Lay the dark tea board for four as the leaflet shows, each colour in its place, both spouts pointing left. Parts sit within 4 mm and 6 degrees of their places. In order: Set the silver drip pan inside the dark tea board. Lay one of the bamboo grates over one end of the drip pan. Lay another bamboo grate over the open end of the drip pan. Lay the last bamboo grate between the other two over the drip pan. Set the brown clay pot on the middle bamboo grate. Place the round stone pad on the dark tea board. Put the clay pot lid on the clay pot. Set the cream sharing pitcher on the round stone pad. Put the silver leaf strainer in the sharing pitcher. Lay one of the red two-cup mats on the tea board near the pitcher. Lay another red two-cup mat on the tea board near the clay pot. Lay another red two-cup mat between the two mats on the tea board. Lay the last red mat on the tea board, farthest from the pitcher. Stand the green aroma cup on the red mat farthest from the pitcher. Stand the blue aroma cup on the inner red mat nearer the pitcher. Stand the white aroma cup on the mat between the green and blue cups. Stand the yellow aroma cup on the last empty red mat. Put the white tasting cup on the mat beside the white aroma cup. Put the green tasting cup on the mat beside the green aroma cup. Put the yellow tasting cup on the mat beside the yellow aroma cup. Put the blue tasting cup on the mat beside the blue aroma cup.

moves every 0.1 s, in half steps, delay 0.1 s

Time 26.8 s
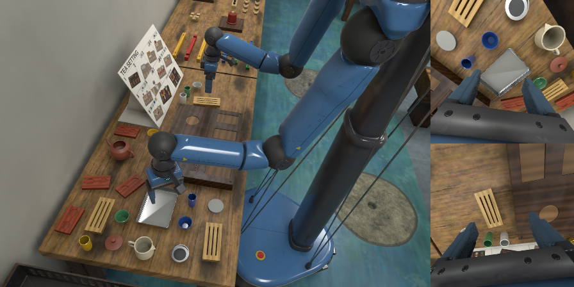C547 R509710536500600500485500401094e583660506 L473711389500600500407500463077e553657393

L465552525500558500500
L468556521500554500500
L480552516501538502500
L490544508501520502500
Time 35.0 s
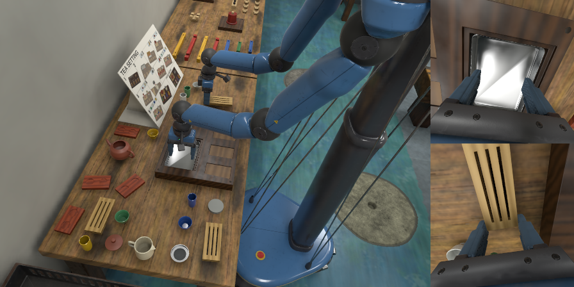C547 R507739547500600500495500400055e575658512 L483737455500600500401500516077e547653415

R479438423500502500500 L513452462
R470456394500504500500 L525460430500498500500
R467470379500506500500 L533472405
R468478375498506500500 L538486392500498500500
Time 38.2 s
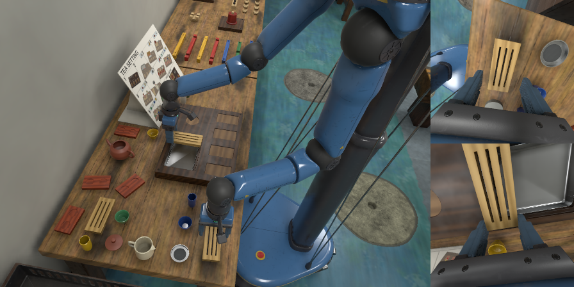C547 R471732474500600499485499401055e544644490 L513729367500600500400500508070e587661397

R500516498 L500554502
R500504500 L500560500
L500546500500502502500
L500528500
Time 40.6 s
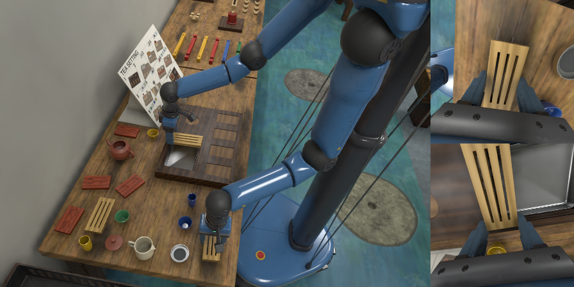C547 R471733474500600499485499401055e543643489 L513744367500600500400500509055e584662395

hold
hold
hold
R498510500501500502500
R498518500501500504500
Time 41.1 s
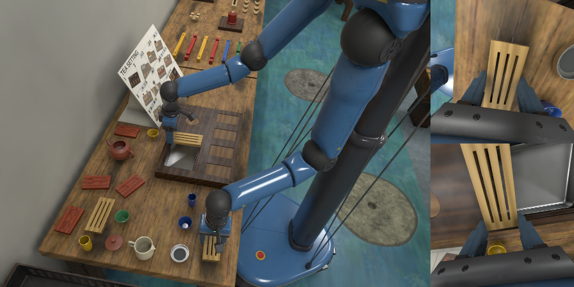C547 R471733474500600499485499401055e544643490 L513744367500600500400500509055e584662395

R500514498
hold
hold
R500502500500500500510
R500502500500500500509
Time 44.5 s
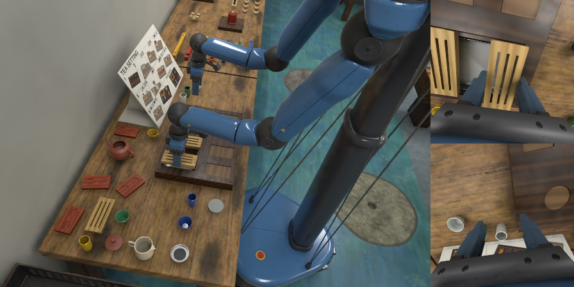C547 R495719538500600500485500401064e570657511 L481731444500600500483500401055e551655409

L500520500498500500500
L500520500
L500516500
hold
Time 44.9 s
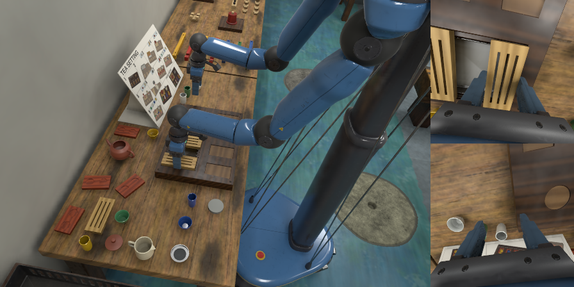C547 R495719538500600500485500401064e570657511 L481735444500600499483499401055e550655409

hold
L500502498500500500510
L500502498500500500509
hold
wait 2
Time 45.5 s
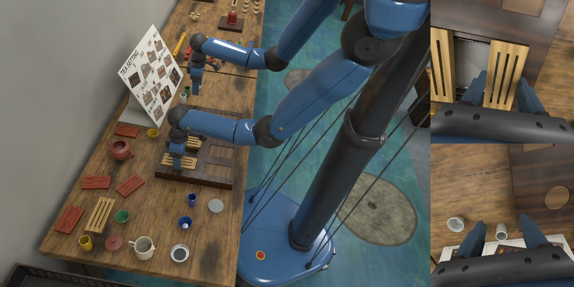C547 R495719538500600500485500401064e570657511 L481735444500600499483499401055e549655410

hold
L500496500
L502484500
L501472496500500502506
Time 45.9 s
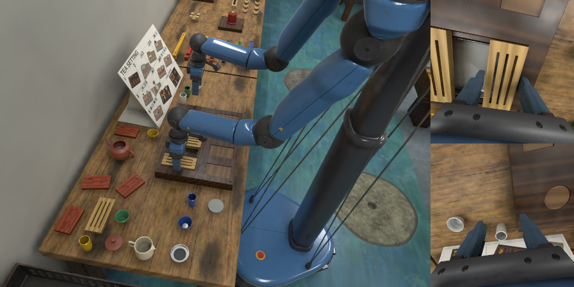C547 R495719538500600500485500401064e570657511 L481735444500600499483499401064e549655409

L504456474500504500500
L507444446500510500500
L512448416500518500500
L515456393500522500500
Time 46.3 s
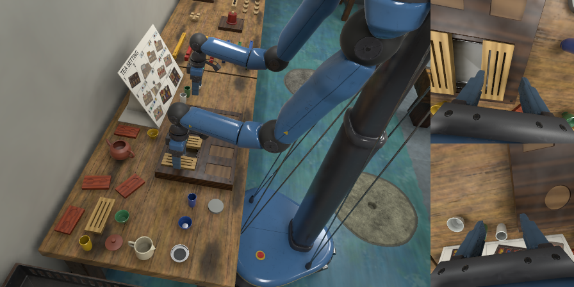C547 R495719538500600500485500401064e570657511 L482726438500600499480499402068e554657406

L518464379500524500500
L519470377500524500500
L516476379498524500500
L517480377498526500500
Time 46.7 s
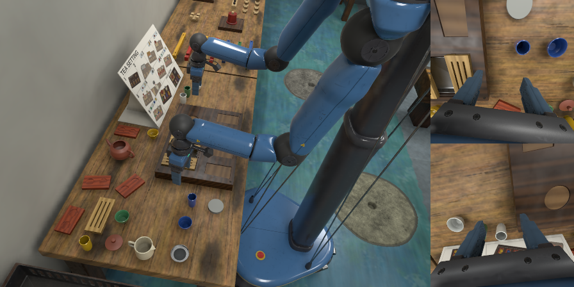C547 R495719538500600500485500401064e570657511 L485718413499600500463500407070e564660397

L517480377498526500500
L517480377498524500500
L519480375499524498500
L517480375498526500500
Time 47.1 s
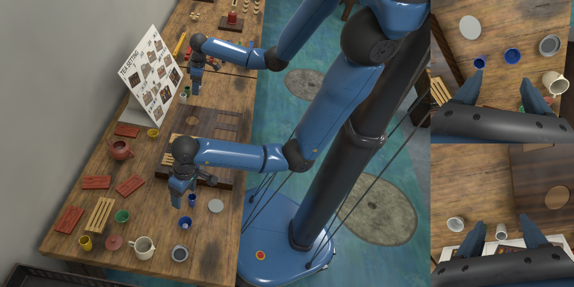C547 R495719538500600500485500401064e570657511 L489713386499600500446500416070e568661393

L517480377498526500500
L517480377498526500500
L517478375498524500500
L517478375498524500500
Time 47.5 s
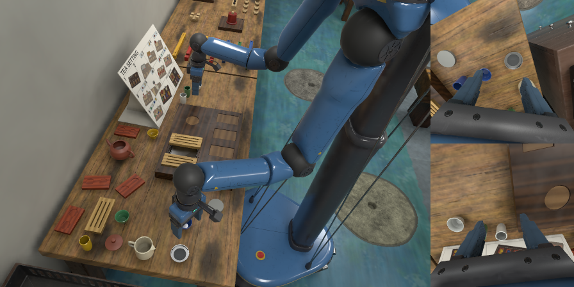C547 R495719538500600500485500401064e570657511 L492709359499600500430500428070e566660388

L515480374500526500500
L517480377500526500500
L516480379498524500500
L515480384498522500500
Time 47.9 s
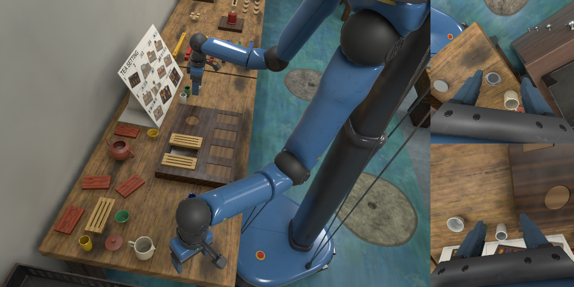C547 R495719538500600500485500401064e570657511 L496704332499600501418500443070e560658379

L513484409498518500500
L511488437498512500500
L506494466498506500500
hold
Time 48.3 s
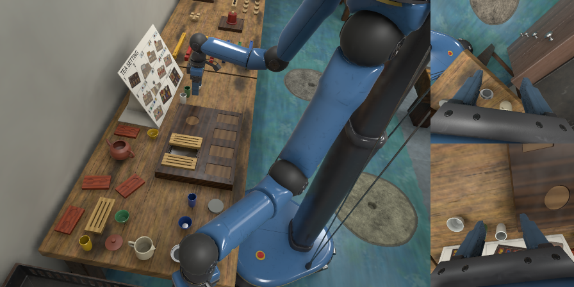C547 R495719538500600500485500401064e570657511 L499701312500600500411500454070e555654368

hold
L500498502
hold
hold
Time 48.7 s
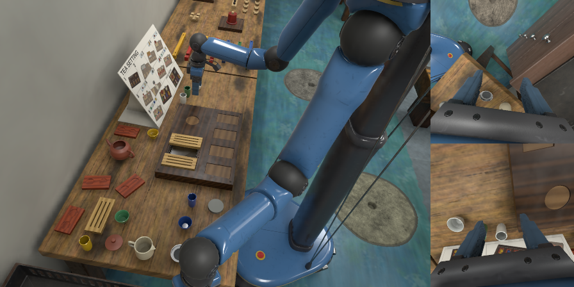C547 R495719538500600500485500401064e570657511 L499700311500600500411500455070e554654367

B500501497
B502503488
B504506475
B507509462
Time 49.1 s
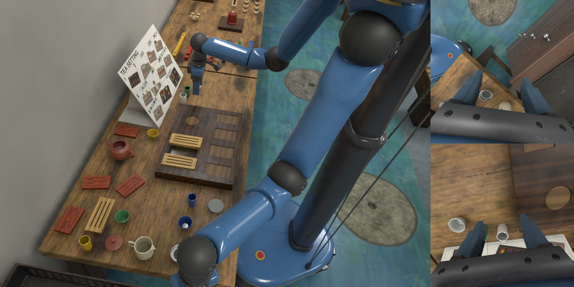C547 R496719539500600500483500401064e570657511 L497700312500600500410500456070e553654368

B510512452
B512514443
B513515435
B514516429
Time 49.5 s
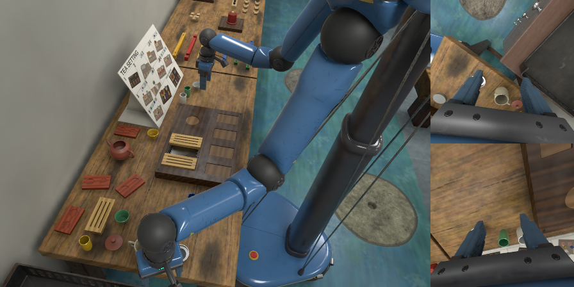C547 R506719550500600500469500405064e575657511 L474700325500600500405499470070e538654372

B515516427
B515516427
B514516429
B513516433
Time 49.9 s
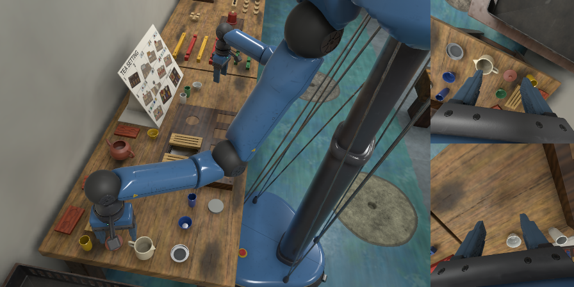C547 R524719565500600500449500414064e584657511 L443701352500600500400500492070e516654384

B512514440
B510512448
B508509459
B505507470
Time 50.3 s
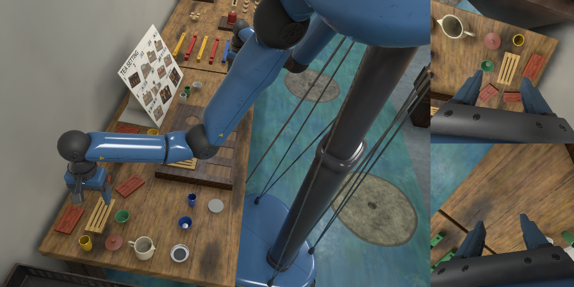C547 R542719573500600500434500425064e590657510 L422701380500600500401500511070e500654398

B503504483
hold
hold
L502528499 B500500500
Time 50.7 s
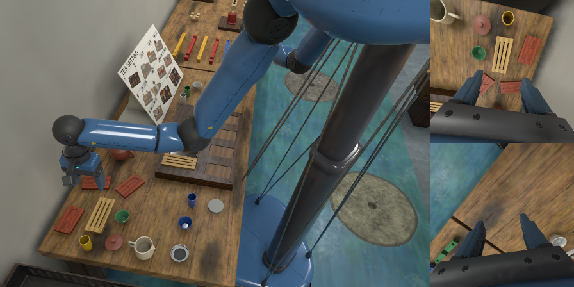C547 R548719576500600499429500429064e592657509 L417701390500600500401500517070e495654403

L500560498
L501590496
L501606496
L500596498
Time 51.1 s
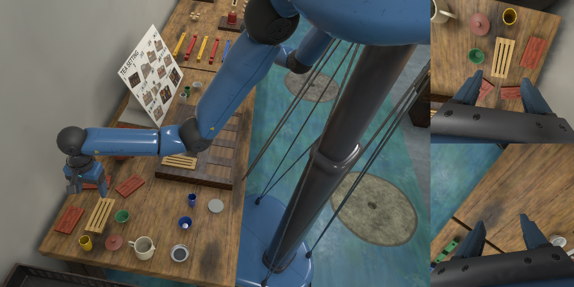C547 R548719575500600500429500429064e592657509 L417712389500600500401500517070e496654402

L500566498
L500532498
hold
hold
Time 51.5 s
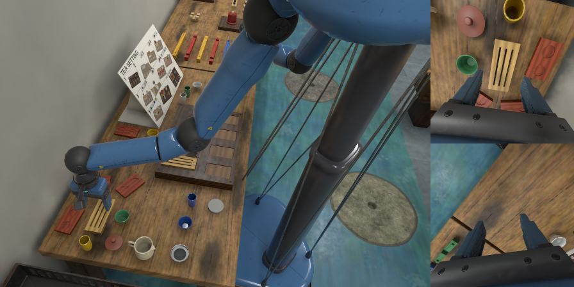C547 R548719576500600500429500429064e592657509 L417728389500600500401500517070e495653402

L502500500
L500504500
L500518500
L500536502
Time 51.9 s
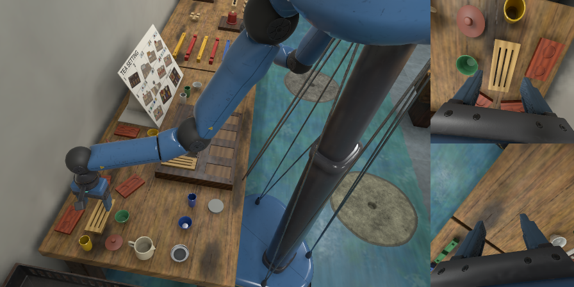C547 R548719576500600500429500429064e592657509 L417728389500600500401500517070e495653402

L500552502
L500558502
L501546502
L500528502
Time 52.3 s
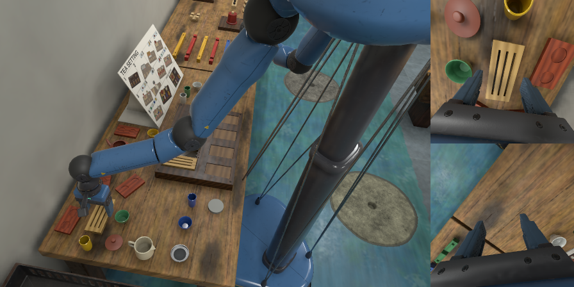C547 R548719576500600500429500429064e592657509 L417739389500600500401500517070e491652402

L500514500
hold
hold
L502498500500500500480
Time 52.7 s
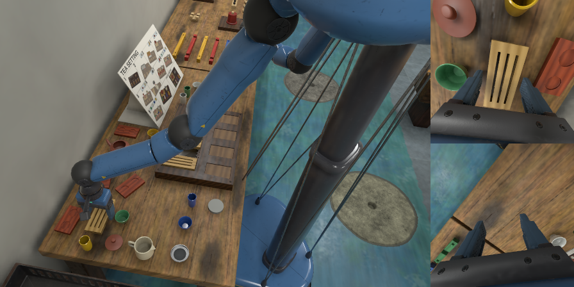C547 R548719576500600500429500429064e592657509 L417743389500600500401500517070e489651401

hold
L500500500
hold
L498500500
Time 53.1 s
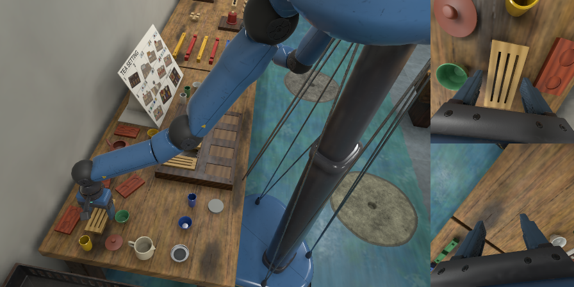C547 R548719576500600500429500429064e592657509 L417743389500600500401500517065e489651401

hold
L500500500
L500500500500500500492
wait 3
L502488500
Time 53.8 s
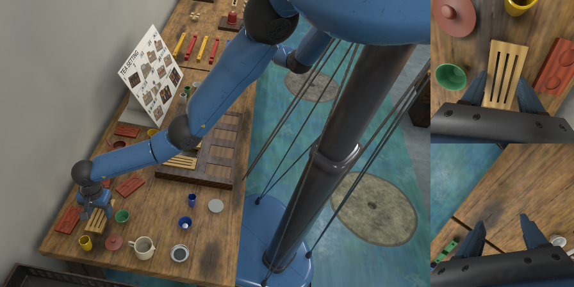C547 R548719576500600500429500429064e592657509 L417743389500600500401500517055e489651401

L503472503500498500500
L512450511500490500500
L527434527500482500500
L550442551500468500500
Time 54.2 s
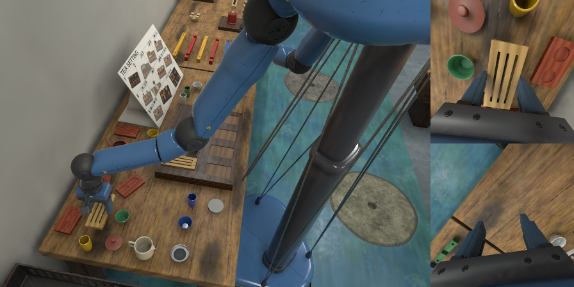C547 R548719575500600500429500429064e592657509 L419735391499600500401499511055e494653402

L569458572500454498500
L577470582500448498500
L581478585500446498500
L581484583502444500500
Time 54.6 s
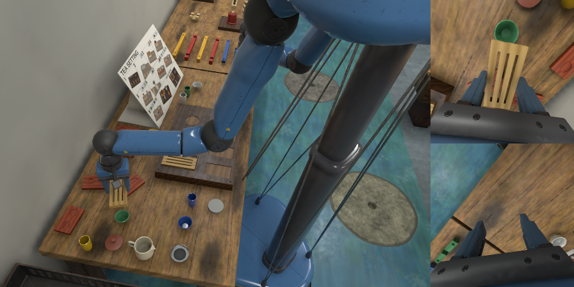C547 R548719576500600500429500429064e592657509 L434726407500600499403499477055e511659408

L581488583502444500500
L581490585500444498500
L581492585500444498500
L581496585502446500500
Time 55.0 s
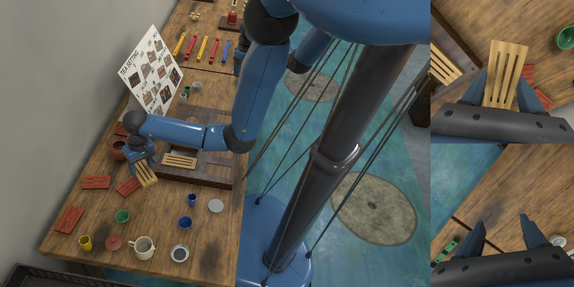C547 R548719575500600500429500429064e592657509 L451723425500600499421499439055e528662409

L583500585502444500500
L581502585502444499500
L581506585502444499500
L577510582502446499500
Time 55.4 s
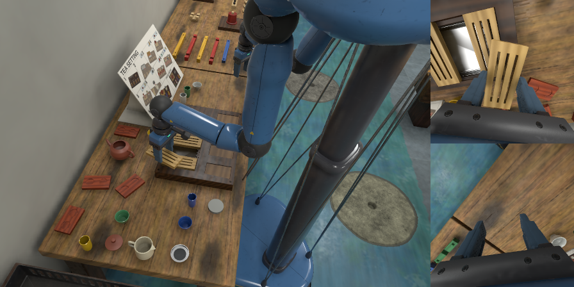C547 R548719576500600500429500429064e592657509 L467723441499600499448499415055e538661405

L571516572502452499500
L552524551500466498500
L530528530500480500500
L511518515
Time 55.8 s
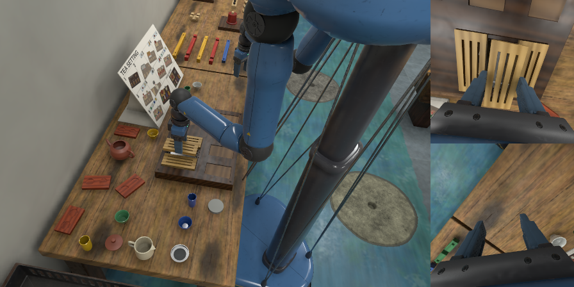C547 R548719576500600500429500429064e592657509 L482727457500600499481499402055e539661401

hold
L500500500
hold
hold
L500510498501500504500
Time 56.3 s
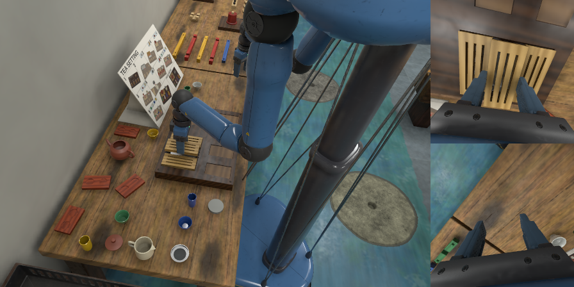C547 R548719575500600500429500429064e592657509 L483729458500600500484500401055e539661401

L500520498502500509500
L502520499
L502516500
L502508500
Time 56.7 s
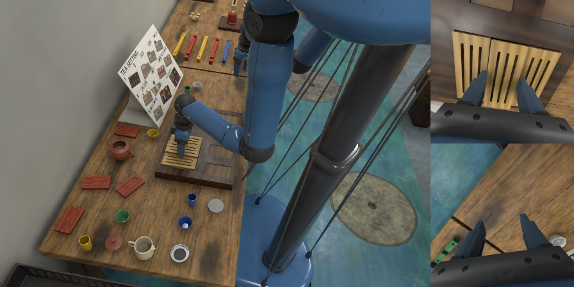C547 R548719576500600500429500429064e592657509 L483733458496600500484500401055e540661400

L504502499
L502500500499500498500
L500500500499500496500
L500500500499500496500
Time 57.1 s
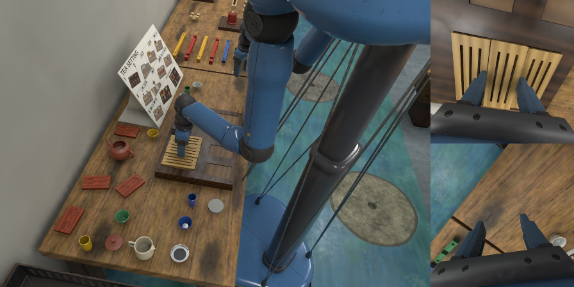C547 R548719576500600500429500429064e592657509 L484733458497600500483500401055e540661400

hold
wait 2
L500500500500500500510
L500500500500500500509
hold
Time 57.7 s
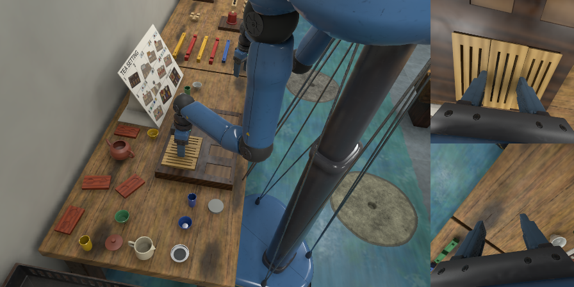C547 R548719576500600500429500429064e592657509 L484733458498600500483500401055e539661401

hold
hold
hold
L500494498
L498484500
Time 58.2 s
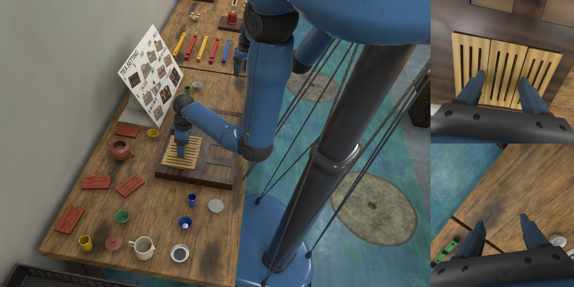C547 R548719576500600500429500429064e592657509 L484733458498600500483500401064e539661401

L482474500500502500530
L457468500500506500500
L428468501500510500500
L403476502500514500500
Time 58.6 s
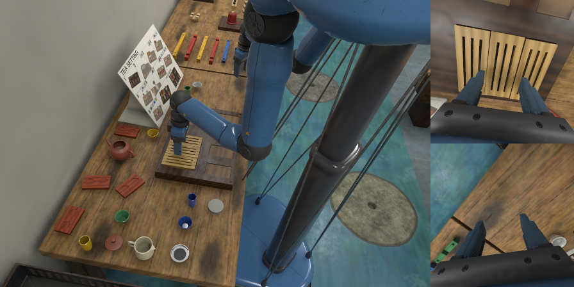C547 R548719575500600500429500429064e592657509 L479728458498600500481500402068e538661403

L388486502499516498500
L385492501499518498500
L385494501500518500500
L387496502500518502500
